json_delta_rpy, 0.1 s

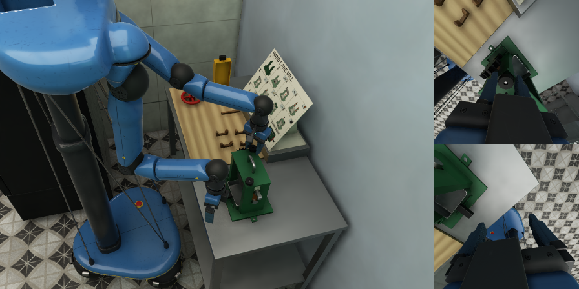R 290 -390 143, 0 0 -100, -64 -77 0, 94. L 522 -235 223, -1 1 -100, 50 -86 -1, 39. Base. Camera -37 -1017 1253, 31 61 -73, 92 -39 6

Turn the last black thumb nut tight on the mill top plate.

{"left": {"position": {"x": -0.3, "y": 0.1, "z": -0.2}, "rotation": {"roll": 0.0, "pitch": 0.0, "yaw": 11.8}}}
